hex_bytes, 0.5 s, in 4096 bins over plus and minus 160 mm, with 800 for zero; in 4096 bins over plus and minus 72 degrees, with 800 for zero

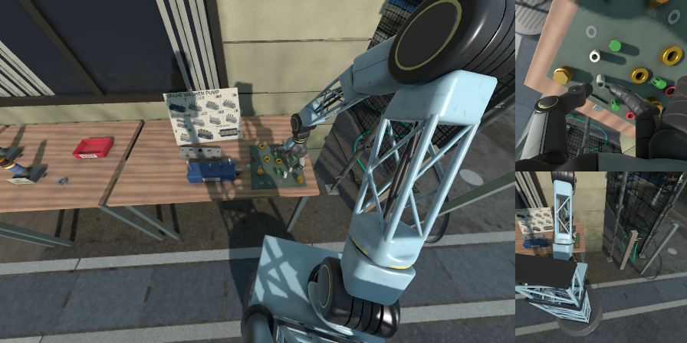R 185 733 567, -1 100 0, -60 0 80, 28, tips 0 -27 176, 30 125 157, 0 25 178, -30 125 157. Base. Camera 1626, 0 82 57, 100 0 0

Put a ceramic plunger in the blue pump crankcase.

7FE80293D800800800E0980083F7FF8008008008007BB805800800800800800800
